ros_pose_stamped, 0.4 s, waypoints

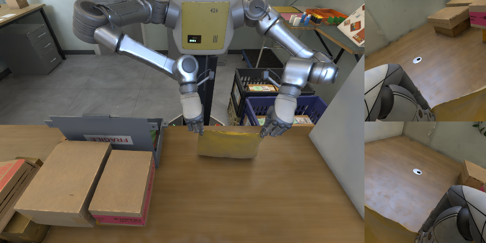R 619 -23 178, -1 21 -98, 100 2 0, 0, tips 17 43 136, 18 57 136, 7 49 68, -11 47 60. L 635 202 187, -4 -21 -98, -99 15 1, 0, tips 18 -46 135, 18 -57 136, 7 -48 68, -11 -46 60. Base. Camera 1099 -71 682, -72 -3 -69, -3 100 -1
right_pose: {position: {x: 0.6195, y: -0.0229, z: 0.1776}, orientation: {x: -0.696, y: -0.711, z: -0.071, w: 0.074}}
right_gripper: {position: 0.0000}
right_thumb: {thumb_x: 0.0171, thumb_y: 0.0431, thumb_z: 0.1359}
right_index: {index_x: 0.0179, index_y: 0.0568, index_z: 0.1360}
right_middle: {middle_x: 0.0068, middle_y: 0.0485, middle_z: 0.0676}
right_ring: {ring_x: -0.0108, ring_y: 0.0468, ring_z: 0.0603}
left_pose: {position: {x: 0.6351, y: 0.2022, z: 0.1867}, orientation: {x: 0.647, y: -0.755, z: 0.068, w: 0.085}}
left_gripper: {position: 0.0000}
left_thumb: {thumb_x: 0.0176, thumb_y: -0.0456, thumb_z: 0.1352}
left_index: {index_x: 0.0178, index_y: -0.0566, index_z: 0.1359}
left_middle: {middle_x: 0.0067, middle_y: -0.0483, middle_z: 0.0680}
left_ring: {ring_x: -0.0107, ring_y: -0.0462, ring_z: 0.0602}
base: {forward: 0.0000, left: 0.0000, turn_left: 0.000}

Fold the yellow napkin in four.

right_pose: {position: {x: 0.6382, y: -0.0240, z: 0.1586}, orientation: {x: -0.696, y: -0.710, z: -0.072, w: 0.074}}
right_thumb: {thumb_x: 0.0202, thumb_y: 0.0670, thumb_z: 0.1277}
right_index: {index_x: 0.0217, index_y: 0.0358, index_z: 0.1268}
right_middle: {middle_x: 0.0069, middle_y: 0.0483, middle_z: 0.0673}
right_ring: {ring_x: -0.0108, ring_y: 0.0469, ring_z: 0.0603}
left_pose: {position: {x: 0.6541, y: 0.2013, z: 0.1668}, orientation: {x: 0.648, y: -0.754, z: 0.069, w: 0.083}}
left_gripper: {position: 0.0001}
left_thumb: {thumb_x: 0.0195, thumb_y: -0.0629, thumb_z: 0.1284}
left_index: {index_x: 0.0210, index_y: -0.0393, index_z: 0.1294}
left_middle: {middle_x: 0.0068, middle_y: -0.0481, middle_z: 0.0682}
left_ring: {ring_x: -0.0107, ring_y: -0.0454, ring_z: 0.0608}
base: {forward: 0.0000, left: 0.0001, turn_left: 0.000}
